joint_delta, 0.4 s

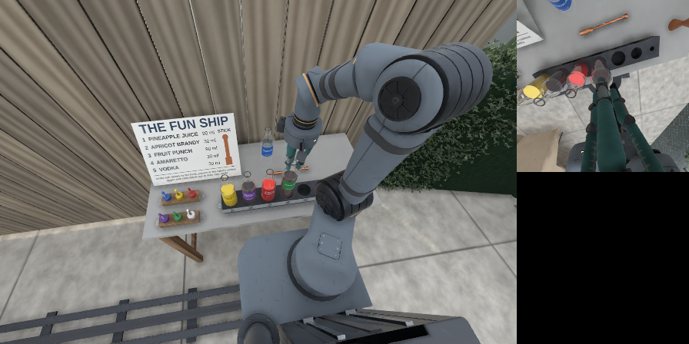R joints 31 -47 -7 137 -15 58 -26, 390 -24 267, 0 0 -100, 45 -89 0, 26. Torso joints 819. Camera 10 158 839, 54 -8 -84, -15 -99 0

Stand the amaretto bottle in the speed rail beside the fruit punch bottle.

R551424567528533388557488 T501
